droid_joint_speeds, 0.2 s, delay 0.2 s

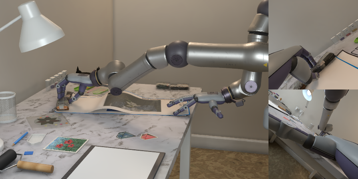R joints -65 79 108 31 -58 -14, 355 296 715, 35 32 -88, 66 59 47, 106, tips 134 1 35, 30 125 133, 5 158 122, -21 151 116. L joints 29 73 45 -157 20 143, 804 554 768, 46 28 -85, -71 -45 -53, 25, tips 17 -30 137, 24 -72 138, 5 -72 138, -14 -73 134. Camera -645 1591 1284, 69 -68 -26, -70 -71 0

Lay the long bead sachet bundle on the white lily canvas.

[-0.04, 0.00, 0.09, 0.01, -0.08, 0.06, 0.00, 0.000, 0.000, 0.000, 0.000, 0.000, 0.000, 0.000, 0.000, 0.000, 0.000, 0.000, 0.000, 0.00, 0.00, 0.00, 0.00, 0.00, 0.00, 0.75, 0.000, 0.000, 0.000, 0.000, 0.000, 0.000, 0.000, 0.000, 0.000, 0.000, 0.000, 0.000]
